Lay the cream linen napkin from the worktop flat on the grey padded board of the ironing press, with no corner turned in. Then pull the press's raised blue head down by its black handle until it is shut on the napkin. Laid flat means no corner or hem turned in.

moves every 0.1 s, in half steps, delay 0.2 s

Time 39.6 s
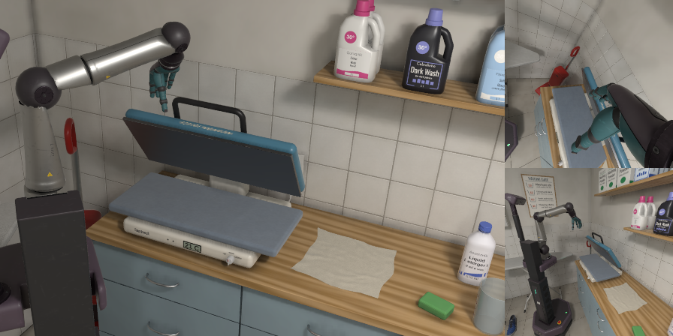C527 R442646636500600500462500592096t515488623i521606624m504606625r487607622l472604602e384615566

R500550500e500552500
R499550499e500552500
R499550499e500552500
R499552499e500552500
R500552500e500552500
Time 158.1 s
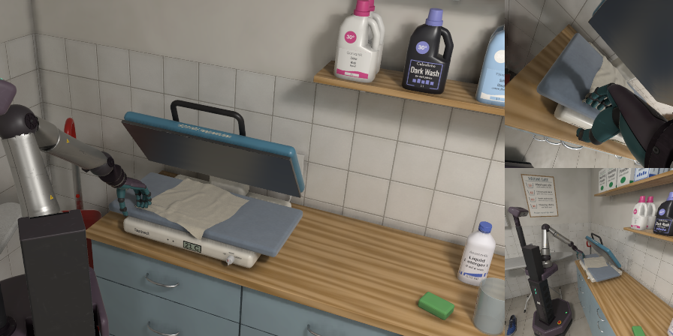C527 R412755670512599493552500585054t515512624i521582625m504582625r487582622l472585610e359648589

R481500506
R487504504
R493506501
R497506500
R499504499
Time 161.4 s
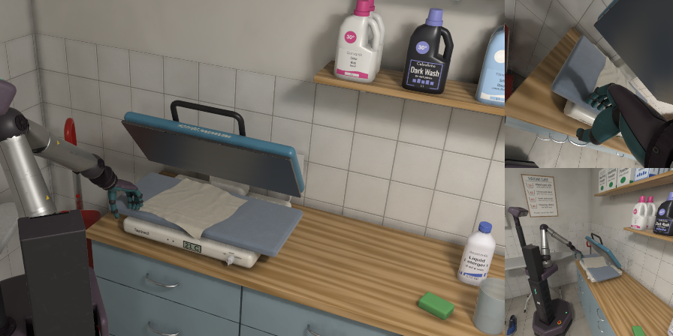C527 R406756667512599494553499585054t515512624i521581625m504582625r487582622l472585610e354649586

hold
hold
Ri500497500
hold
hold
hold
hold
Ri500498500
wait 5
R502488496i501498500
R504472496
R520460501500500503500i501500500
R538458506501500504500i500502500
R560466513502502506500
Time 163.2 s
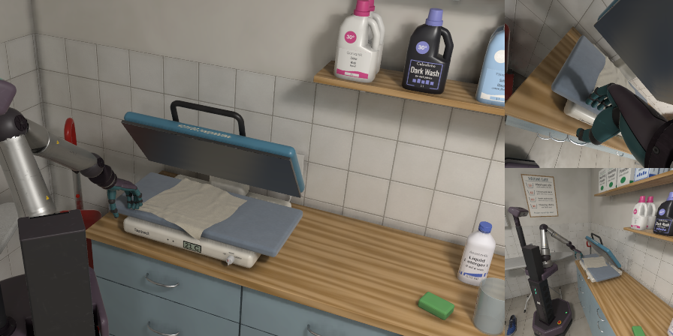C527 R406754667512599493552500585054t515512624i521580625m504582625r487582622l472585610e355648584

R577474517504502507500
R594482518505502506500
R606488520507502507500
R615494518507502507500
R624496516507502507500
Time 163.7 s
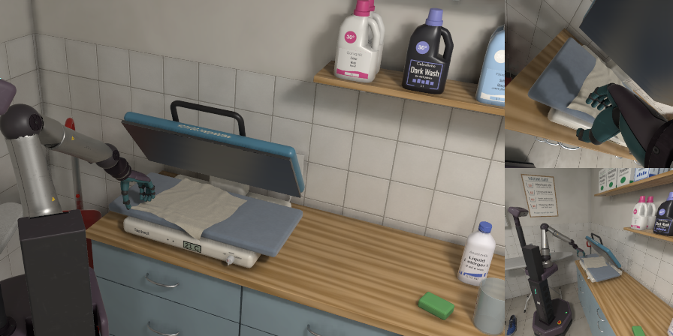C527 R418747670508600495553500585054t515512624i521581625m504582625r487582622l472585610e366645585

R627498510507502505500
R630500505507504505500
R629500500507504505500
R629500498e577518533
R628500499505502503500e575522533
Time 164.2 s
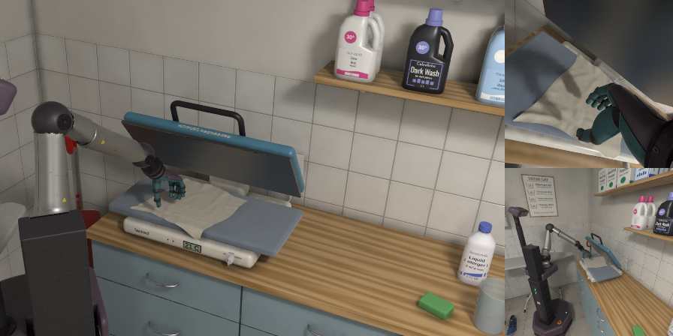C527 R443747674503600498554500584055t515512624i521581625m504582625r487582622l472585610e382646593

R625502499
R618508497
R611512495
R597514494
R584514495
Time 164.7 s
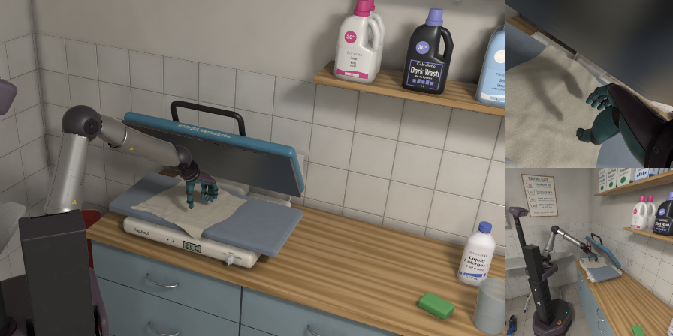C527 R469748674501600501555499583055t515512624i521581625m504582625r487582622l472585610e399651600

R553510496
hold
R506500498
hold
hold
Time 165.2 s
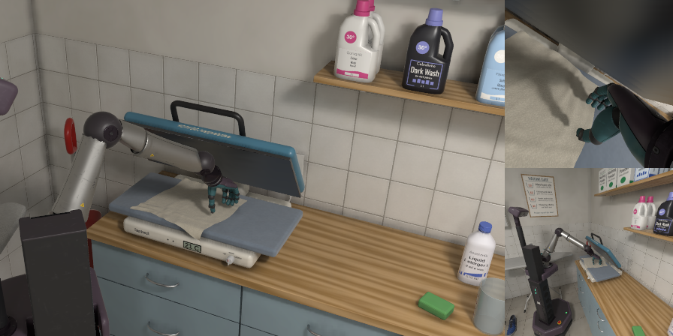C527 R485750674500600501556499583055t515512624i521581625m504582625r487582622l472585610e409656604

hold
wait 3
R499504490499502501500t500490500i500510500m500510500r500510500l500508498
R502510482
R504516480499502501500
R505518482499502501500
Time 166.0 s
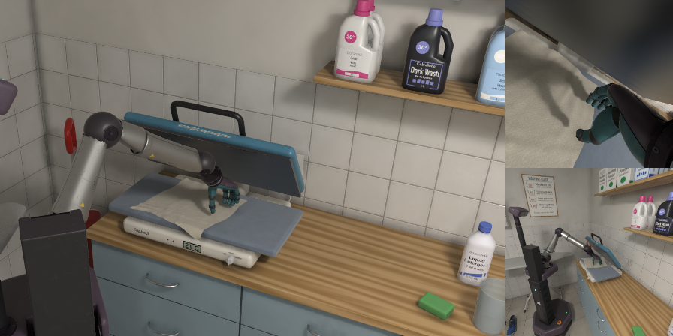C527 R485751673500600501556499583063t515508625i522586626m504586625r487587622l472589609e409656604

R503518489l500501500
R502516493l500501500
R499514496
R499514499
R505510503500494500500
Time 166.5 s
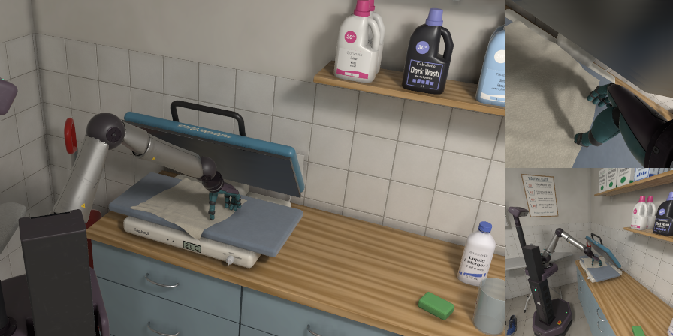C527 R486754671500600500557500582074t515502624i522591625m504591625r487592622l472594608e411657604

R514504509500486500500
R523504514500480500500
R529504517500476500500m500502501
R529504520500476500500
R527504519500476500500
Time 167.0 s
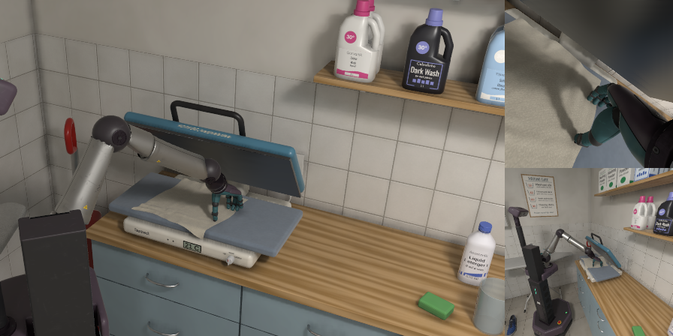C527 R489756673500600500550500586074t515502624i522591625m504590625r487592622l472593608e415659604

R520504514499480501500m500503501
R515504508499486501500
R507504505
R503504500m500503501
hold
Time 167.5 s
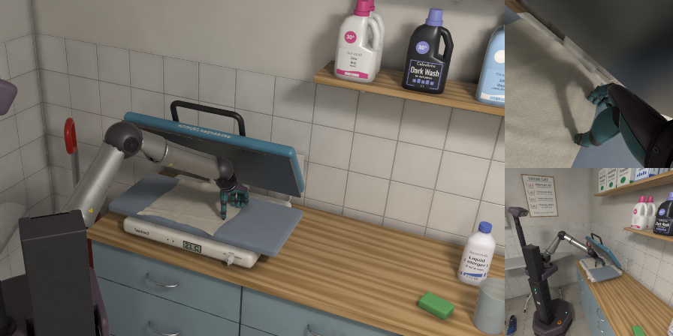C527 R494756676501600500537500593074t515502624i522591625m504591625r487592622l472593608e422663604

Rm500503501
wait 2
R497488497
R495472491
R484458476
R471450459m500499499
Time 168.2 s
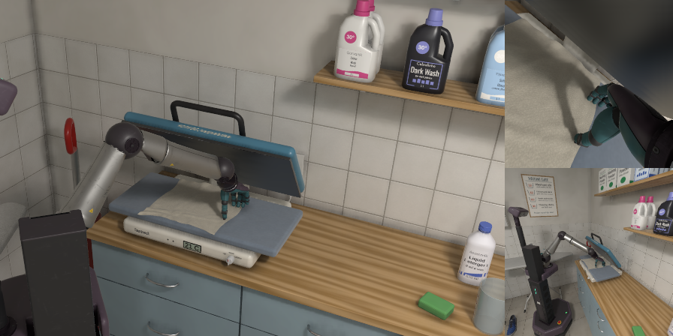C527 R494755676500600500537500593075t515502624i522591625m504593626r487592622l472593608e423663604

R460446440m500498499
R452442428
R446432422504500499500
R444422422507500499500
R442414420513500496500
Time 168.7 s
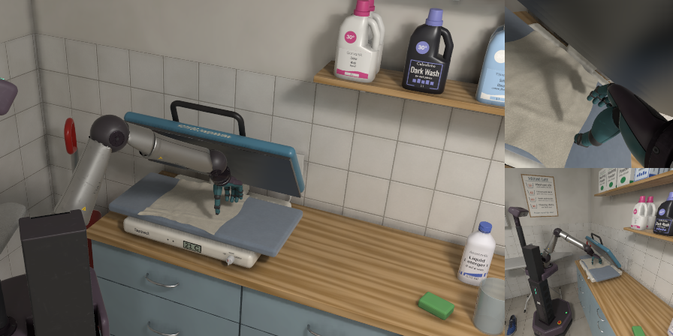C527 R487744666500600500537500593075t515502624i522591625m504592625r487592622l472593608e415655597

R444408419519500494500
R444404419523502490500
R446398422528502489500
R450392432532502488500
R459384442533500486500
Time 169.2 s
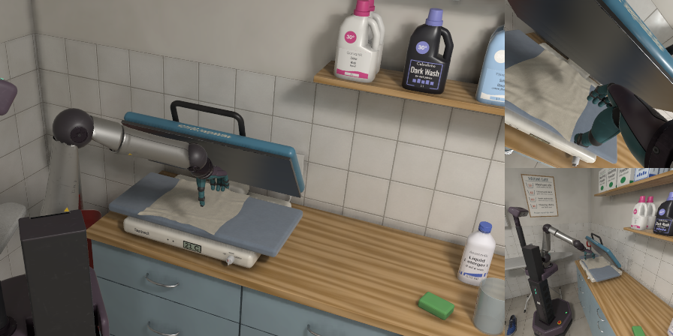C527 R476725649505599513537486592075t515502624i522591625m504592625r487592622l472593608e398644578

R473376460532500488500
R483370478530500489500
R489366497526500490500
R491366511525500492500
R492368524522500491500
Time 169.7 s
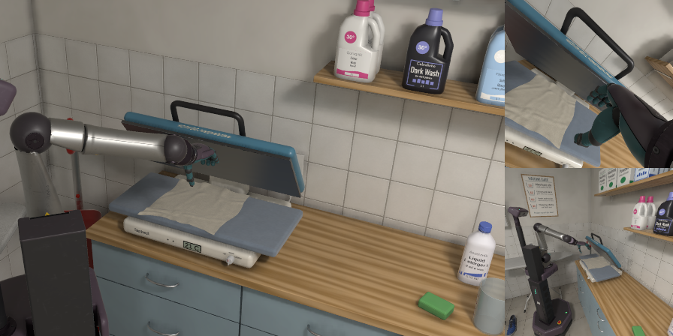C527 R469700641515592535536462585075t515502624i522591625m504592625r487592622l472593608e379642563

R491370532522500491500
R491372541520500493500
R490378549517500493500
R495394566513500494500
R502412584
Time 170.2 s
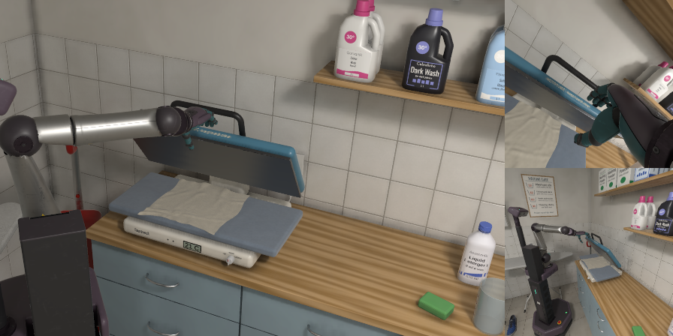C527 R468671647520585549533447578075t515502624i522591625m504592625r487592622l472593608e374642558

R516438596
R527458599
R531484592
R532504584
R524526567
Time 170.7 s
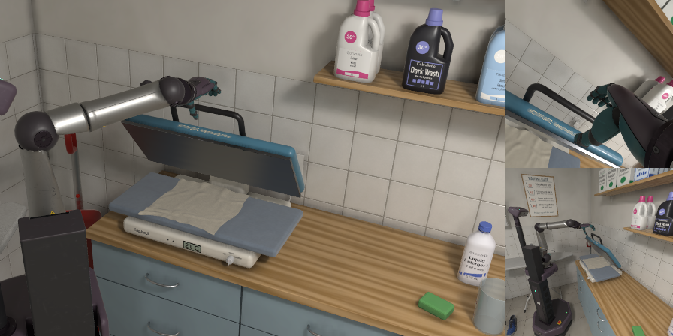C527 R470656665522582552532443576075t515502624i522591625m504592625r487592622l472593608e381642564

R518542551
R513550536
R511552525
R510550518
R506548513
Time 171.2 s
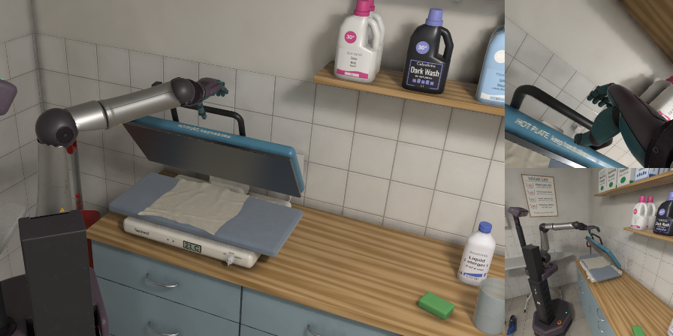C527 R475662677522582553531443576075t515502624i522591625m504592625r487592622l472593608e390642572

R504532507
hold
R500504500
hold
hold
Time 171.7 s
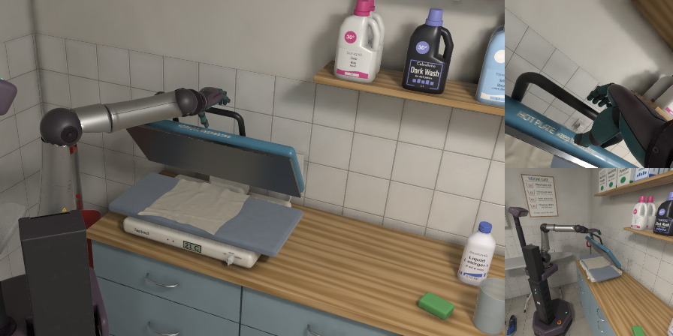C527 R476670680522582553531443576075t515502624i522591625m504592625r487592622l472593608e392643574

hold
Rt500512500i499488500m500488500r500488500l500489502
hold
Rt500511500i500488500m500488500r500488500l500487501
Rt500510500i500488500m500488500r500488500l500490499
Rt500509500i500488500m500488500r500488500l500490499
Rt500509500i500488500m500488500r500488500l500489500
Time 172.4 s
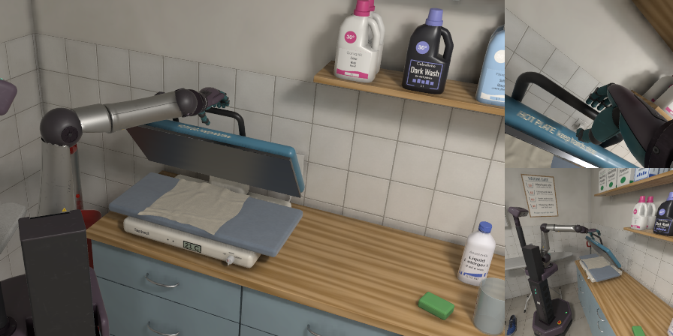C527 R476670681522582553531443576052t515513625i521580625m504581625r487581622l472582610e392643574

Rt500510500i500487500m500488500r500487500l500487500
Rt500510500i500488500m500488500r500488500l500488500
Rt500511500i500494500m500495500r500494500l501494500
Rt500510500i500496500m500495500r500496500l501496500
Rt500507498i500495498m500498499l501499500
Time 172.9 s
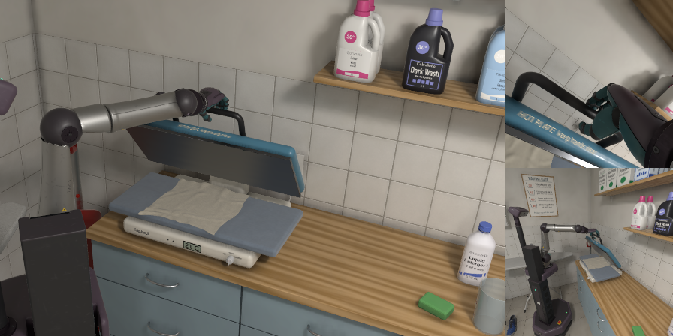C527 R476670680522582553531443576020t515526625i521561626m504562626r487562622l472563609e392643574

Rt501516494i500489496m500493498
Rt502521491i499488495m500492497l500498499
Rt501512496i499491498m500494499r500492500
R495504488t501509497
R490514474t501508497
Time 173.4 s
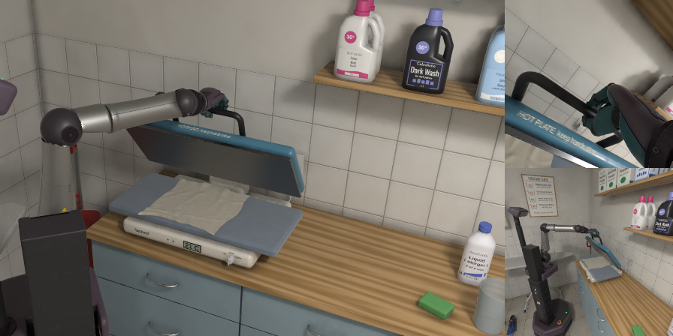C527 R476671681522582553531443576000t516540622i521552624m504554624r487558622l472562609e392643574

R483528457t501506498i500492498r500496499
R478538445t501503499i500494498m500501500l501500500
R474548438t500501500i500495499m500502501
R473556433t500500501i500496498
R471564432t500499501i500497499m500502501r501499500
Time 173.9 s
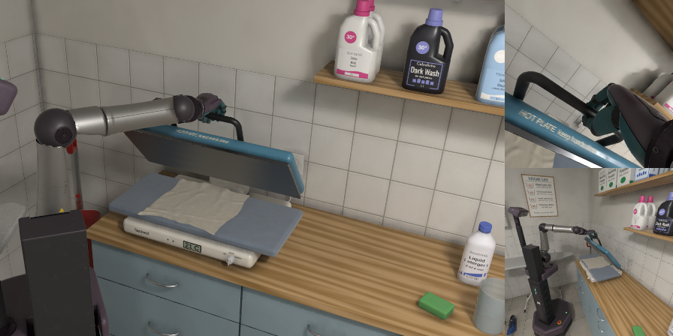C527 R474674675522582553531443576000t515539623i521553625m504551624r487551622l472561609e389642570

R470570430t500499500l500501500
R471574432t500499500i500499500
R473578436t500499500m500501500
R474582440t500499500
R476586443t500499500
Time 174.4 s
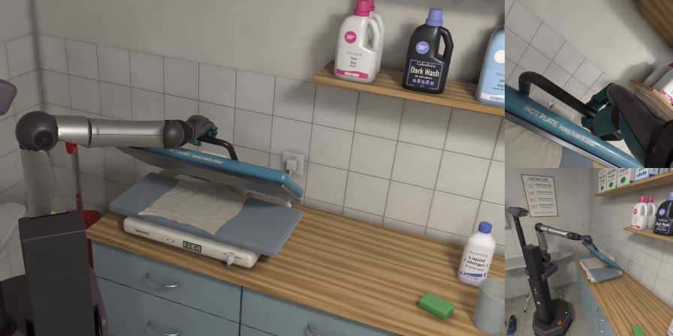C527 R468688662522582553531443576003t515535624i521553625m504554625r487551623l472562609e381642564

R478588448
R479590452i500499499r500498499
R481590458i500499500
R484590461t500501500
R486588467t500503499i500498499
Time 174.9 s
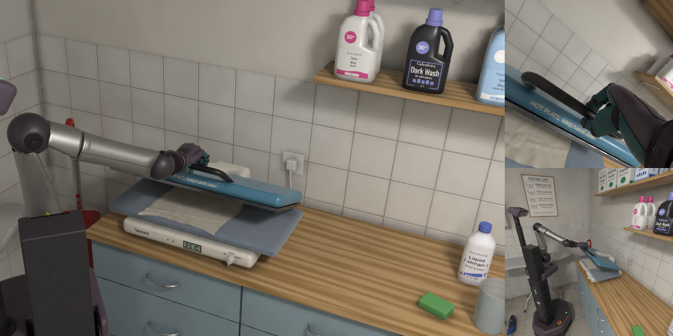C527 R463706650522582553531443576005t515534624i521553625m504555625r487551623l472563609e378642561

R488586471
R492580475i500498499
R491576478t500502500m500499500r500497499
R493568483t500503500i499497500
R494560487i499496499
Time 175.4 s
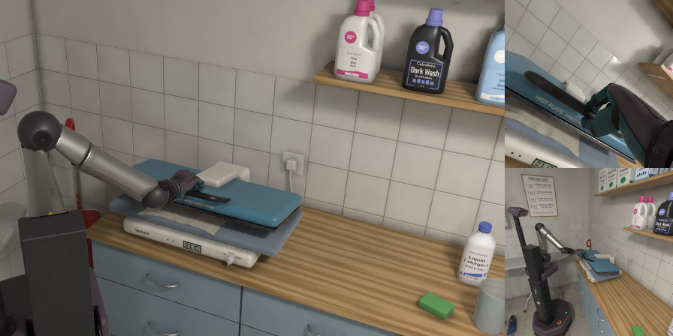C527 R461725643522582553531443576003t515535624i521553625m504555625r487551623l472563609e383642565

R496550490i499497499e543504518
R498542491t500502499i500497499e540506515
R498536491
R498532494t500501500i500498500
R498524494
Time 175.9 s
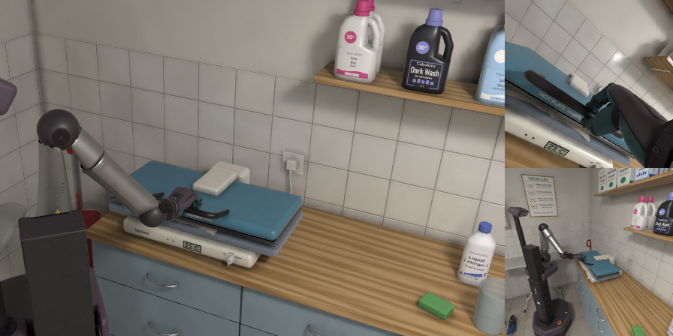C527 R460737641522582553531443576004t515534624i521552625m504554625r487551623l472562609e392642571

Rt500501500i500498499
hold
Rt500502500i500502499m500503501r501506499l500498500
Ri500503499r501507499
Rr501508499l500497500
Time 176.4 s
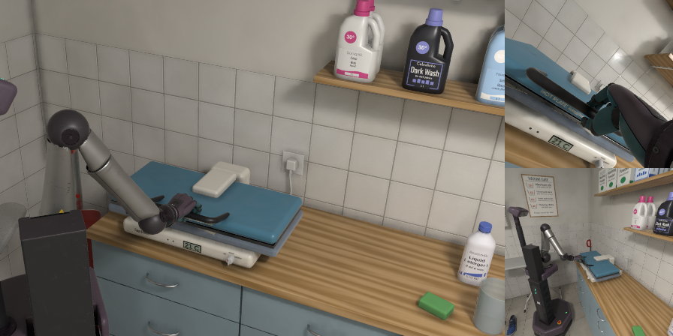C527 R460742640522582553531443576004t515535624i521555626m504554625r487551623l472563609e397643573

R500500500l501496500
R500506500i499500500r500501500
R500510500i500499500l501495499
R499510499l501494499
hold
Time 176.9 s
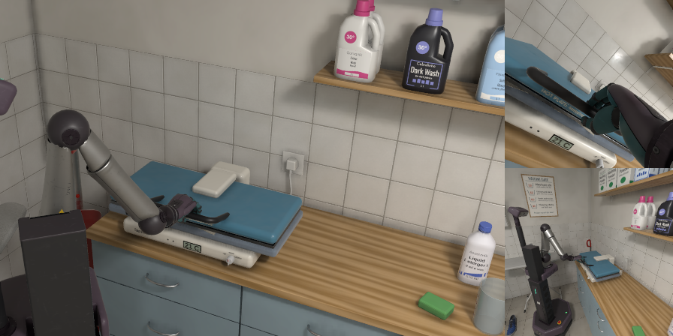C527 R459742640522582553531443576005t515537624i521558625m504556626r488559621l472562610e397643573

Rl502494499
hold
Rl502494499
Rl502493498
Rt500488500i500512500m500512500r500511500l501504499
Rt500476500i500519500m500521500r500519500l501516500
Rt500473500i500525500m500527500r500525500l502523500
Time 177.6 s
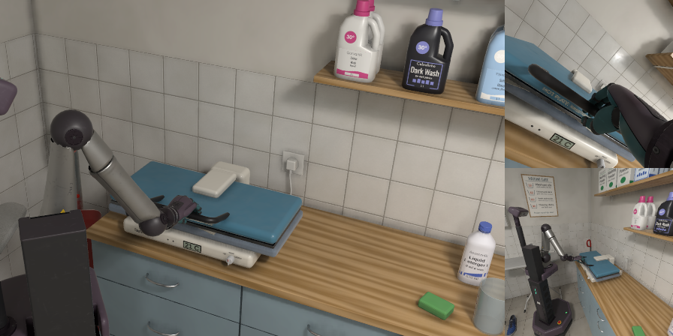C527 R460744640522582553531443576005t515537624i521557625m504557626r488558622l472561610e398644574

Ri500519500l500524499
Rr500511500l500513499
hold
hold
hold
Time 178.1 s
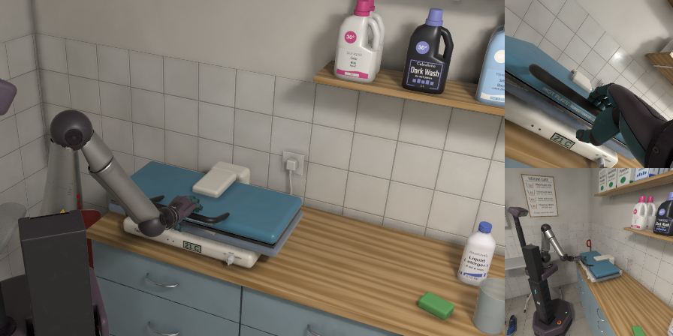C527 R459744640522582553531443576061t515509624i521585625m504585626r488585622l473588609e398644574

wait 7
Re495502515
Re492502524
Re488502529
Re487504530
Re488504532
Re488504535
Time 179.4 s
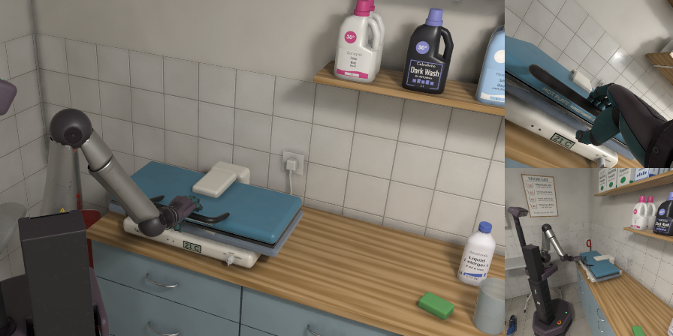C527 R459744640522582553531443576062t515508624i521585625m504585626r488586622l473588609e397644577

Re487506536
Re486508539
Re483508542
Re483510547
Re481514551
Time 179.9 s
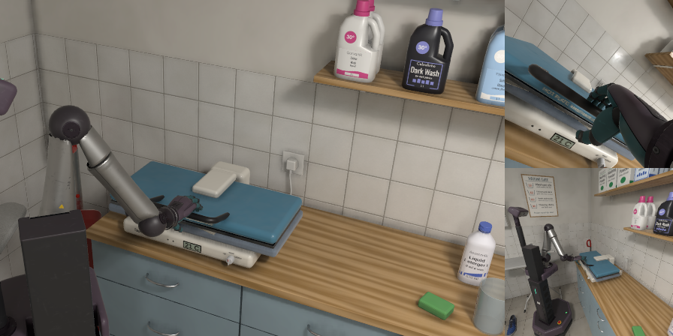C527 R459744640522582553532443576062t515508624i521585625m504585626r488586622l473588609e394645584

Re480516555
Re478520562
Re476526569
Re474532576
Re474540582
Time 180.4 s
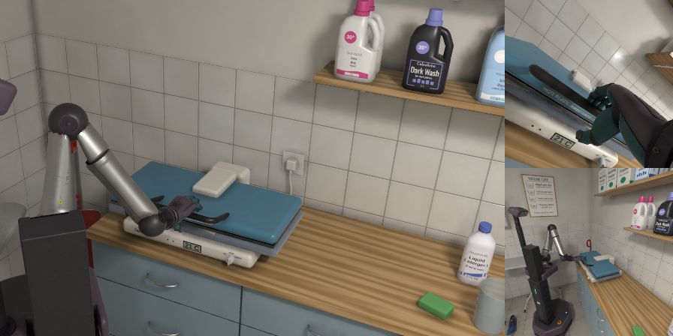C527 R459744640522582553532443576062t515508624i521585625m504585626r488586622l473588609e390647595

Re472546586
R500498500e474552588
R500492500e477538561
R500486500e480516526
R498472491e478492487
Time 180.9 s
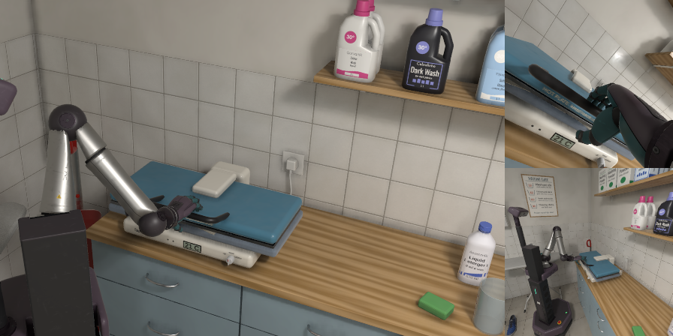C527 R459744640522582553532443576062t515508624i521585625m504585626r488586622l473588609e384656612

R493460483e472478463
R489450472e465468448
R486444467e459468442
R484440458e452470441
R482434452e444488464
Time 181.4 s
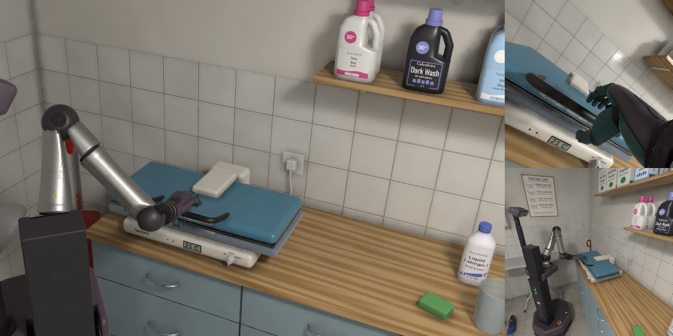C527 R458738638522582553531443576062t515508624i521585625m504585626r488586622l473588609e379655610

R479428449e438504488
R478424448e440514508
R476424446e447518515
R476422443e458520519
R475424442e468520521
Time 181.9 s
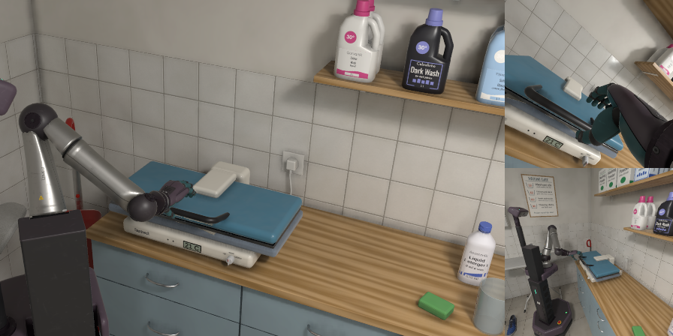C527 R455723628522582553531443576062t515508624i521585625m504585626r488586622l473588609e367653604

R476428443e478518517
R483448459
R491472478
hold
hold
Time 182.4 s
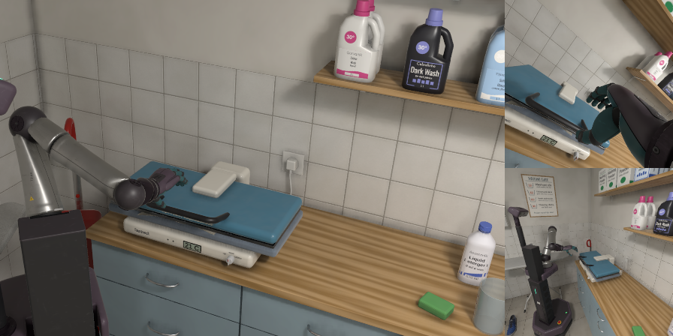C527 R450708617522582553531443576062t515508624i521585625m504585626r488586622l473588609e360657608

R501498499
hold
hold
hold
hold
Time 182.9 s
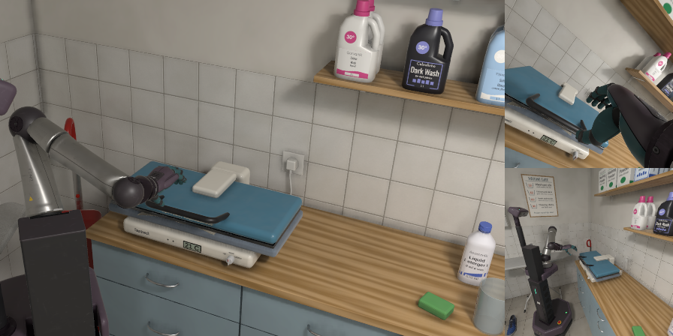C527 R449707616522582553532443576062t515508624i521585625m504585626r488586622l473588609e360657608

hold
hold
hold
hold
hold
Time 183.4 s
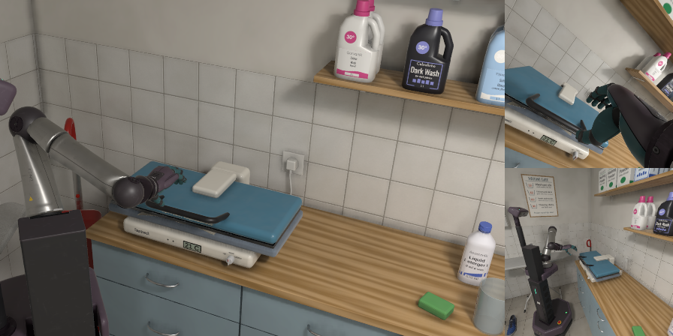C527 R449707616522582553532443576062t515508624i521585625m504585626r488586622l473588609e360657608

done
